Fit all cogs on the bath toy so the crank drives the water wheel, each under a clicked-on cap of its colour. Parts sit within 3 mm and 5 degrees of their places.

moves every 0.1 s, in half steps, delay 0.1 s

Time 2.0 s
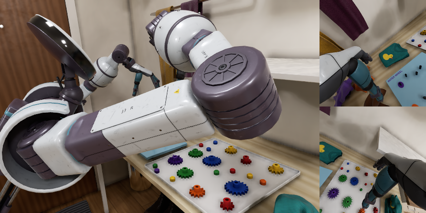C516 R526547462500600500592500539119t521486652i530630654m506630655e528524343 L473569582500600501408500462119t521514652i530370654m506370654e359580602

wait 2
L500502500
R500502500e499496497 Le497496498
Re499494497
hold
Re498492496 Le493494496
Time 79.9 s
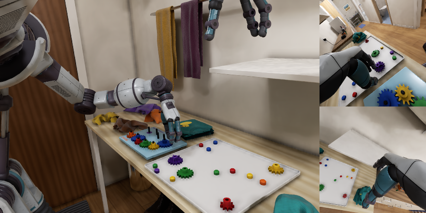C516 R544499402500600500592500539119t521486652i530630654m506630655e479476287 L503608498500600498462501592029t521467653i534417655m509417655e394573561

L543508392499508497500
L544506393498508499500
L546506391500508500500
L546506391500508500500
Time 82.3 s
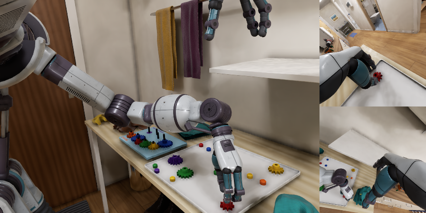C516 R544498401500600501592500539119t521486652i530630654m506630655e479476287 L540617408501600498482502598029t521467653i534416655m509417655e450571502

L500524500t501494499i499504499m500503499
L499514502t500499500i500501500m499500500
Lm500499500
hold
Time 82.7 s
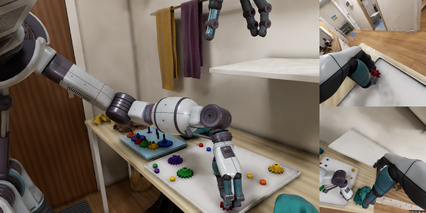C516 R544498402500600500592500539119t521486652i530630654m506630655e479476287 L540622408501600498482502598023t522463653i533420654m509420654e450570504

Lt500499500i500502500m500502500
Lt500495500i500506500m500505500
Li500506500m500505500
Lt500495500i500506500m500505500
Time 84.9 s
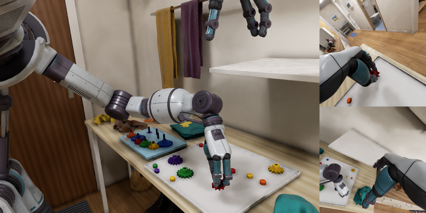C516 R544499402500600501592500539119t521486652i530630654m506630655e479476287 L535612423502600498481502598012t522458653i533427654m509425654e445570518

L459494609502498501500
L460494607502496501500
L460496607
L461494610499496502500e441490578
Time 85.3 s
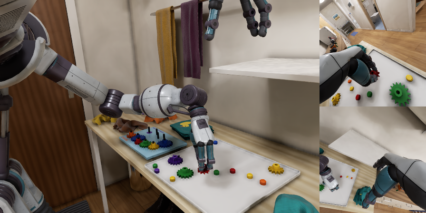C516 R544498402500600501592499539119t521486652i530630654m506630655e479476287 L527610445502600498479502598012t522458653i533427654m509425654e433571535

L461494610e439486577
L461494610499496502500
L460494607
L460494607502496501500
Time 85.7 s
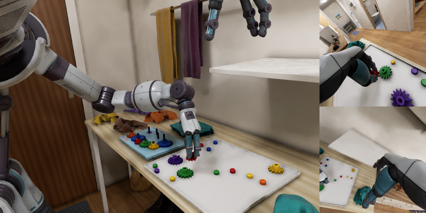C516 R544498402500600501592500539119t521486652i530630654m506630655e479476287 L519609467502600497477503597012t522458653i533427654m509425654e420569550

L461494606
L462494608501498503500
L460494607499498502500
L462494608500496500500
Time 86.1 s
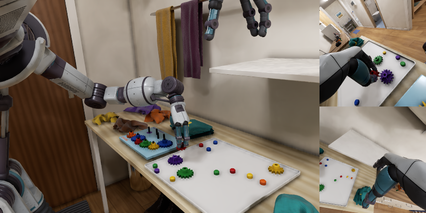C516 R544498402500600501592499539119t521486652i530630654m506630655e479476287 L510608489501600498475502597012t522458653i533427654m509425654e406565563

L460494607502496501500
L460492607
L460494607499498502500e440464542
L461494606
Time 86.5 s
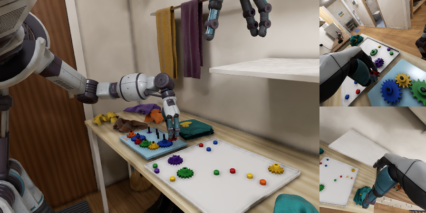C516 R544498402500600501592499539119t521486652i530630654m506630655e479476287 L502606511501600498472502596012t522458653i533427654m509425654e393560572

L466496597502498501500
L471502579502498501500
L480506554
L490506531
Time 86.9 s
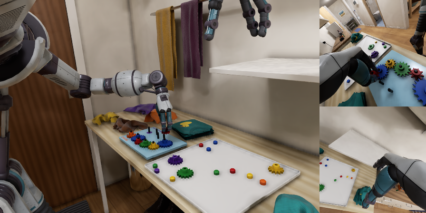C516 R544499402500600501592500539119t521486652i530630654m506630655e479476287 L495606531501600498471502596012t522458653i533427654m509425654e382554579

L494506513i499504499m499506498
hold
L500500500
hold
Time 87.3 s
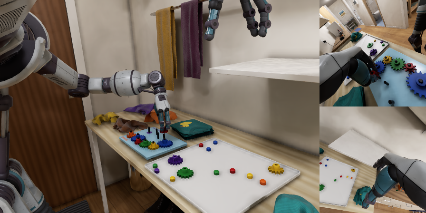C516 R544499402500600501592500539119t521486652i530630654m506630655e479476287 L493606535501600498471502596012t522458653i533426655m509425654e380553580

hold
L500504500500508500500
L498506499500518500500
L499508497500522500500
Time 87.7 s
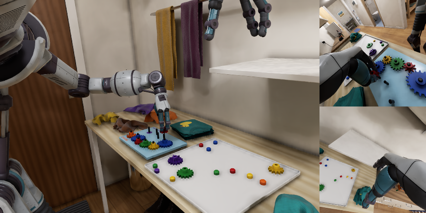C516 R544498402500600501592500539119t521486652i530630654m506630655e479476287 L493607535501600498474502597012t522458653i533426655m508425654e380553580

L499506497500522500500
L501508498
L500510500500506500500
L499512502
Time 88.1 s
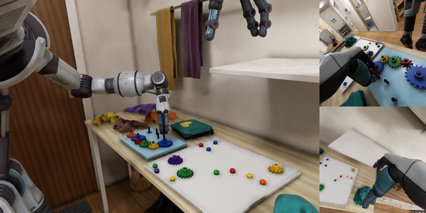C516 R544499402500600500592500539119t521486652i530630654m506630655e479476287 L493608535501600498486502599012t522458653i533426655m508425654e384554578

L499512502
L500510500
L500510500
L500510500
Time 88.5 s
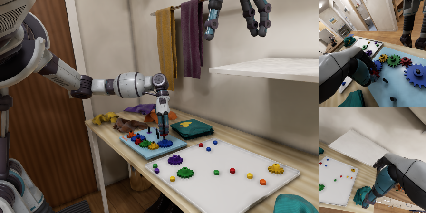C516 R544498402500600501592500539119t521486652i530630654m506630655e479476287 L493611535501600498487502599012t522458653i533426655m508425654e384554578

L500512500
L500512500
L500512500
L500510500
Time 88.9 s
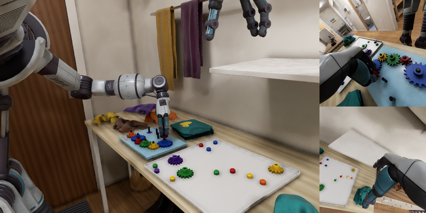C516 R544498402500600501592500539119t521486652i530630654m506630655e479476287 L493613535501600498487502599012t522458653i533426655m508425654e384555577

L500510500
L501510498t499491497
L501512498
L500512500
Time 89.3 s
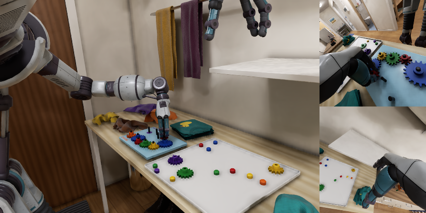C516 R544498402500600501592500539119t521486652i530630654m506630655e479476287 L493615535501600498487502599012t522458653i533427655m508425654e384556577

L500510500
L500510500
L500510500
L500512500
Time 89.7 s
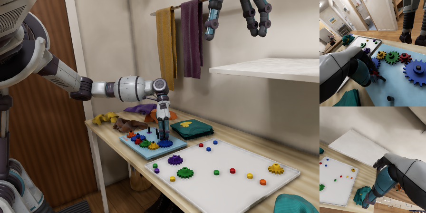C516 R544498402500600501592500539119t521486652i530630654m506630655e479476287 L493617535501600498487502599012t521458653i533427654m508425654e384557576

L500512500
L500500500
hold
hold
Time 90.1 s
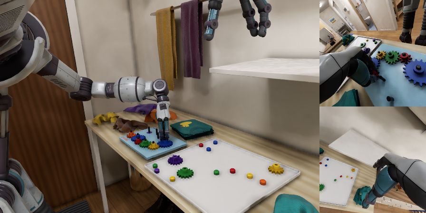C516 R544499401500600500592500539119t521486652i530630654m506630655e479476287 L493618535501600498487502599012t521458653i533427654m508426654e384557576

hold
hold
hold
L500500500t500491498i500504499m500504498
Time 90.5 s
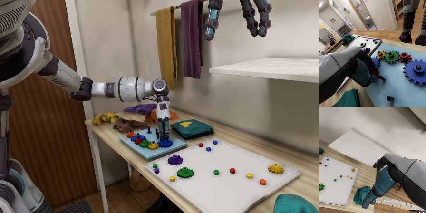C516 R544498402500600501592500539119t521486652i530630654m506630655e479476287 L493618535501600498487502599012t521458653i533427654m508426654e384557576

L500498500t500496499i500502499m500502499
Lt500501500i499500500m500499500
L500496500i499499500
Lt500501500i500499500
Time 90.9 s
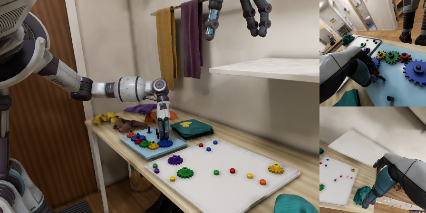C516 R544498402500600501592500539119t521486652i530630654m506630655e479476287 L493618535501600498487502599014t521460653i533426655m508425654e384557576

L500494500i500499500m500499500
L500482500t500502500i500497500m500498500
L503466499t500506500i500492500m500493500
L514454490500496500500t501507500i500492500m500493500
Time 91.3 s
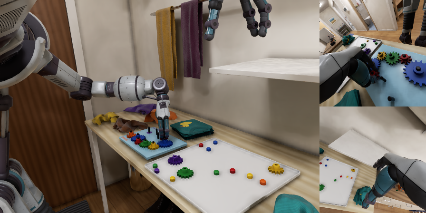C516 R544498402500600501592500539119t521486652i530630654m506630655e479476287 L493615535501600498487502599018t520462653i533423655m508423654e384557577

L529454476499492502500t501504500i500495500
L555468455499486502500
L578488441500478500500
L592500430500470500500m501500500
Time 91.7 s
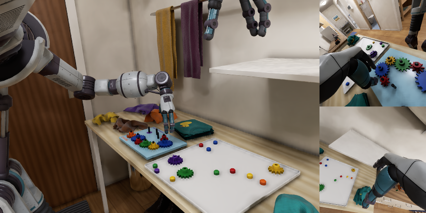C516 R544498402500600500592499539119t521486652i530630654m506630655e479476287 L501607529501600498480502598030t521467653i533417655m508416654e389556576

L593504429500466500500
L590506429501464498500
L586506432501462498500
L582506434501462498500
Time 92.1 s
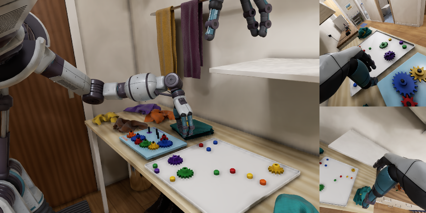C516 R544498402500600500592500539119t521486652i530630654m506630655e479476287 L520608514500600498457502590030t521467653i533417655m509416654e403561568

L580506437501462498500e549516460
L579506439499460497500e546514461
L576506440499460497500
L575508441501460498500
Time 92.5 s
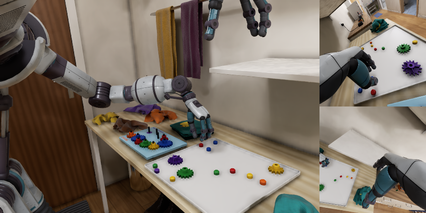C516 R544498402500600500592500539119t521486652i530630654m506630655e479476287 L536609501500600498434502575030t521467653i533417655m509416654e414564559

L573508442501462498500
L574504443502462497500
L574506443502462497500
L576506440501460498500
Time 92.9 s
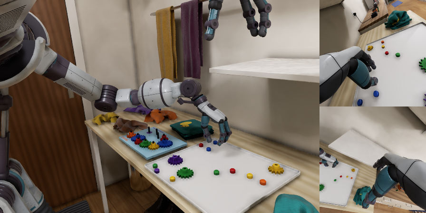C516 R544498402500600500592500539119t521486652i530630654m506630655e479476287 L551610490501600498416501555030t521467653i533417655m509416654e424567548

L576508440501460498500
L578506438501460498500
L580506437501462498500
L585508433502462497500
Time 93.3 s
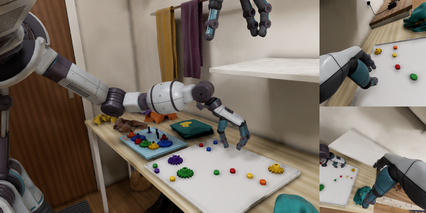C516 R544498402500600500592500539119t521486652i530630654m506630655e479476287 L567611477501600498405501530030t521467653i533417655m509416654e436569533

L589508431504462498500
L591508428503464499500
L590508427501468498500e578454400
L581510433502474497500e575436424
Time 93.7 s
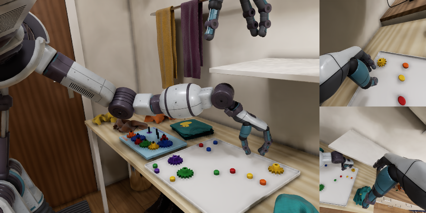C516 R544498402500600500592500539119t521486652i530630654m506630655e479476287 L585612463500600498400500505030t521467653i533417655m509416654e451566512

L567512448504480498500e565430442
L547514468502486497500e546448458
L526516486e523470475
L509512496e508490491
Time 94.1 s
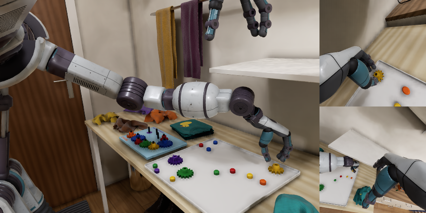C516 R544499401500600500592500539119t521486652i530630654m506630655e479476287 L598615453501600500400501492030t521467653i533417655m509416654e465553498

hold
hold
hold
L500514500e503494502
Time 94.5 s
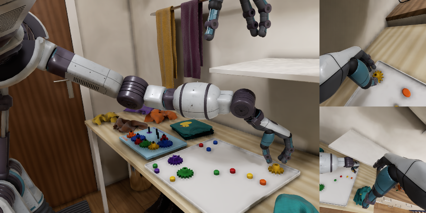C516 R544498402500600500592500539119t521486652i530630654m506630655e479476287 L598616453502600500400502492030t521467653i533417655m509416654e466552497

L500526500t500499500i500502500m500502500e507490504
L499530502i500501500m500501500e507490504
L499526502t501495499i500503499m499503499e503494502
Lt500501500i501500500m499500500e503496499
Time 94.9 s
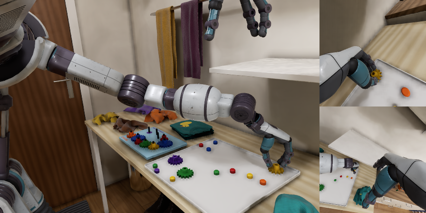C516 R544499402500600500592500539119t521486652i530630654m506630655e479476287 L598621453502600500400502492028t521466653i533418655m509418654e466550497

L500504500t500498500i500502500m500502500
Lt500494499i500503499m500503499
Lt500501500i500501500m500501500
Lt500500501i500502501m500503501
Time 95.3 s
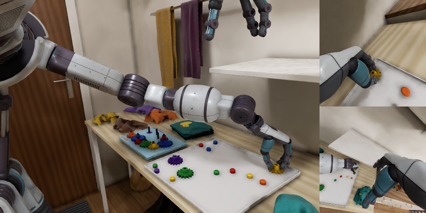C516 R544498402500600501592500539119t521486652i530630654m506630655e479476287 L598622453502600500400502492020t522462652i534421654m509421654e467550497

Lt500499501i500502501m500503501e506492506
Li500505500m500505500
Lt500496500i500505500m500504500
Lt499500500i500501500m500501500
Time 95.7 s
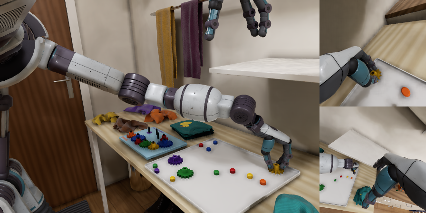C516 R544498402500600501592500539119t521486652i530630654m506630655e479476287 L598622453502600500400502492017t522461653i534424655m509424655e467549498

Lt500496499i500501499m500501499
Lt501491497i499503498m500503498
Lt501489497i499505498m500505498
hold
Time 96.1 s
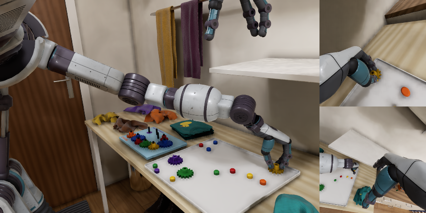C516 R544498402500600501592500539119t521486652i530630654m506630655e479476287 L598622453502600500400502492013t522459652i534425654m509425654e467549498

Le506490506
hold
L501498503500498500500e506486509
Le504490505
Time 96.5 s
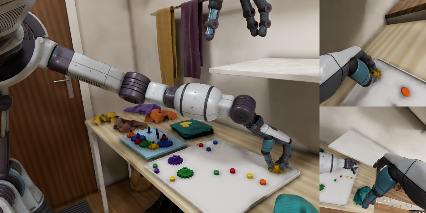C516 R544498402500600501592499539119t521486652i530630654m506630655e479476287 L598622453502600500400502492012t522458652i534426654m509426654e468548499

L502498501
hold
hold
L499482502e504486517
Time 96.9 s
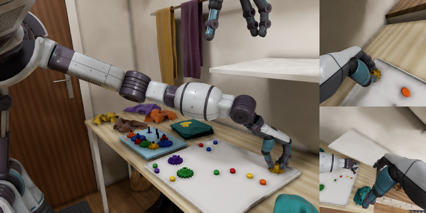C516 R544499402500600500592500539119t521486652i530630654m506630655e479476287 L598622453502600500400502491012t522458652i534426654m509426654e468546499

L495464504e506476535
L475452520e491490563
L450458537500498500500
L426470560500496500500
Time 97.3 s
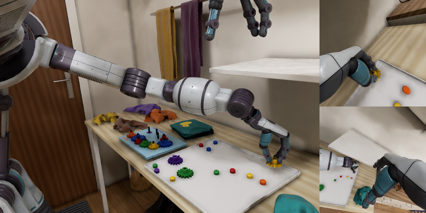C516 R544499401500600501592500539119t521486652i530630654m506630655e479476287 L595615455502600500400502491012t522458652i534426654m509426654e468544506

L414480571499494502500
L406490577499494502500e432520613
L405494575499492502500e429516607
L405494575499492502500e428512599
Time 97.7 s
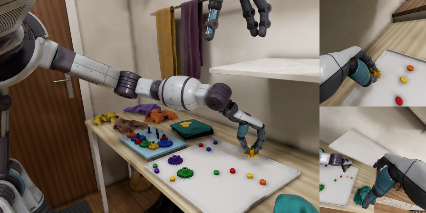C516 R544498402500600501592500539119t521486652i530630654m506630655e479476287 L577611469503600500401503487012t522458652i534426654m509426654e456549529

L403496573500492504500e425512592
L404494576501490503500e423508586
L404494576501490503500e420504581
L402496575499490502500e417502578
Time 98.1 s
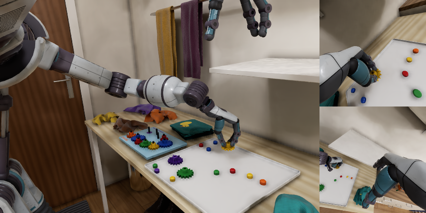C516 R544499402500600501592500539119t521486652i530630654m506630655e479476287 L558610484503600500402503481012t522458652i534426654m509426654e441551548

L404494576499490502500e415496574
L402496575501490503500e413496570
L406492577501490503500e412490567
L405494575501490503500e410486563
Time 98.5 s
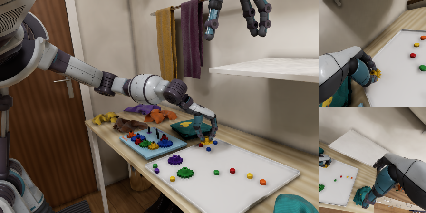C516 R544498402500600501592499539119t521486652i530630654m506630655e479476287 L538608499503600500404503474012t522458652i534426654m509426654e423551564

L404496576499490502500e405482560
L404494576499490502500e402478556
L402496575501490503500e402474554
L405492575501490503500e401468551
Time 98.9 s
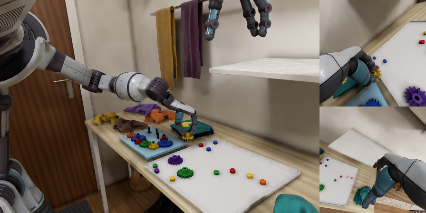C516 R544499402500600501592500539119t521486652i530630654m506630655e479476287 L519607515503600500406502467012t522458652i534426654m509426654e403548576

L405494575499490502500e396462548
L404494576500492500500e394456544
L405496575502494501500e394452539
L415496567499494502500e404452531
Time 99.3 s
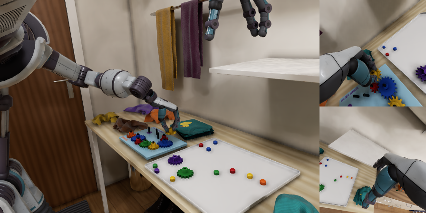C516 R544499402500600501592500539119t521486652i530630654m506630655e479476287 L499606530503600501408503461012t522458652i534426654m509426654e382540586

L427498558499496502500e419454522
L451504540
L471508524502498501500
L487508509
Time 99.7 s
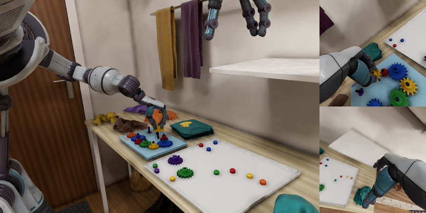C516 R544498402500600501592499539119t521486652i530630654m506630655e479476287 L486606540502600500409502459012t522458652i534426654m509426654e365531591

hold
L502500501499500502500
hold
hold
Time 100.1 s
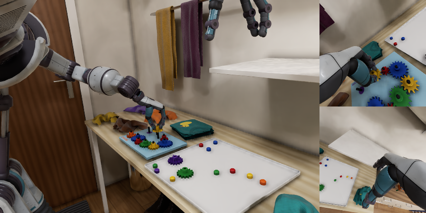C516 R544499402500600501592500539119t521486652i530630654m506630655e479476287 L485607541502600500409502459012t522458652i534426654m509426654e363531591

L500500500500502500500
L500502500500508500500
L500504500500516500500
L500506500500522500500t500492498m500505498
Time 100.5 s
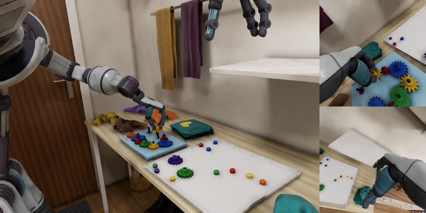C516 R544498402500600501592500539119t521486652i530630654m506630655e479476287 L485607541501600500408502462012t522458652i534426654m509426654e363531591

L499506502500522500500
L499508502
L499510502498504499500
L500512500
